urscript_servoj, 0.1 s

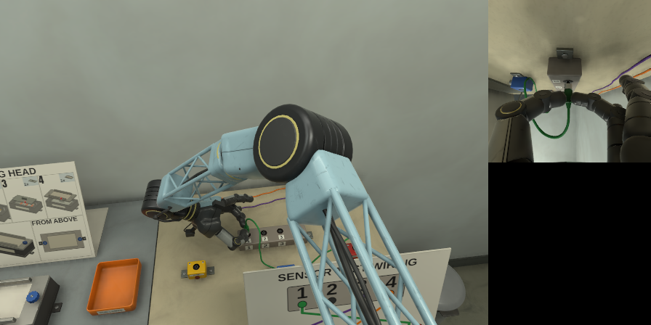R joints -8 71 39 83 104 -93 -108, 721 196 912, 8 -76 -64, 100 8 3, 7, tips 0 -18 158, 30 95 176, 0 12 161, -30 95 177. Torso joints 618. Base. Camera 169 183 1719, 72 1 -69, -3 -100 -4
servoj([-0.1460, 1.2365, 0.6761, 1.4464, 1.8150, -1.6180, -1.8859])
rq_move(244)
set_thumb([0.000, -0.018, 0.158])
set_index([0.030, 0.095, 0.176])
set_middle([0.000, 0.012, 0.161])
set_ring([-0.030, 0.095, 0.177])
set_torso([0.618])
set_base([0.000, 0.000, 0.0000])

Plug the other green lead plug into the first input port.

servoj([-0.1457, 1.2427, 0.6737, 1.4443, 1.8119, -1.6122, -1.8854])
rq_move(255)
set_thumb([0.000, 0.001, 0.146])
set_index([0.030, 0.095, 0.177])
set_middle([0.000, -0.017, 0.140])
